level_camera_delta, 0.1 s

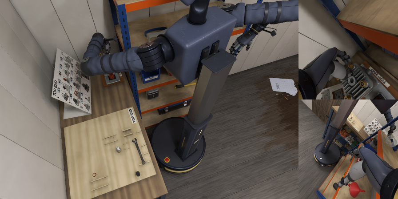R 576 893 955, 0 100 0, -88 0 -47, 96, tips 15 -12 123, 21 106 124, 4 106 125, -13 107 122, -28 104 102. L -336 948 1061, 0 100 0, 8 0 -100, 26, tips 15 -26 125, 24 -68 125, 6 -68 125, -10 -40 66, -22 -39 60. Base. Camera 1135, -3 83 55, 100 4 0

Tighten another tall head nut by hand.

R500500500t500500500i500500500m500500500 L500500500500500500490t500494500i500505500m500505500r500500500l501500499 B500500500
